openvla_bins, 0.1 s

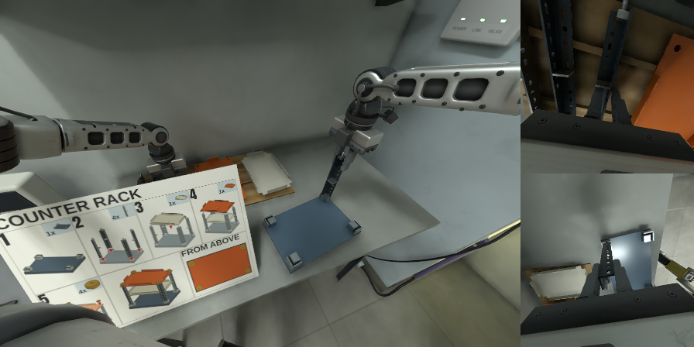R 231 -30 498, -1 72 69, 44 62 -65, 23. L -307 38 645, 0 72 69, 93 -25 26, 16. Base. Camera 509, 0 -72 -69

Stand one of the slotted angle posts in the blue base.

128 128 128 128 128 128 102 128 128 128 128 128 128 1 128 128 128
